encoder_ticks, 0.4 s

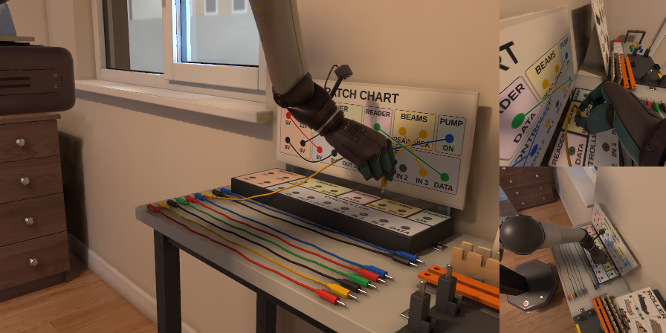R joints 37 76 37 85 54 -58 -1, 664 -221 100, 59 -5 -81, -7 -100 1, 1, tips 16 35 124, 16 57 126, 7 44 67, -10 42 59, -21 40 54. Torso joints 778. Base. Camera -98 -701 332, 64 73 -25, 75 -66 1
2467,2908,2467,3012,2662,1392,2035,1,16,35,124,16,57,126,7,44,67,-10,42,59,-21,40,54,778,0,0,2048

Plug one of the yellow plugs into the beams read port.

2443,2955,2460,2994,2606,1332,2170,0,17,41,122,17,51,124,7,44,66,-10,42,58,-21,40,54,778,0,0,2048
